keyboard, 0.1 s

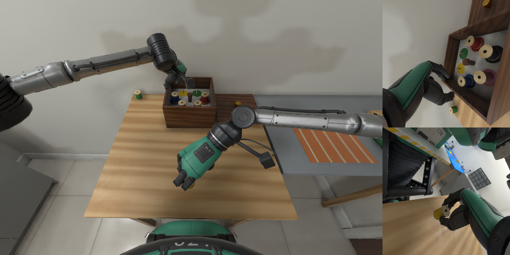R -4 407 139, -26 96 -1, -73 -21 -65, 24, tips 15 28 124, 24 67 126, 6 66 125, -10 40 60, -21 39 54. L -79 343 499, -39 88 27, -59 -1 -81, 39, tips 15 -20 124, 24 -74 125, 6 -74 125, -10 -40 65, -21 -39 58. Base. Head 0 45. Camera 500, 0 78 62, 100 0 0

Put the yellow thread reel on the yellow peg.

R> a1 r12 w19 e3 x15 ring 0 0 -1 little 0 1 -1 L> a20 r5 w9
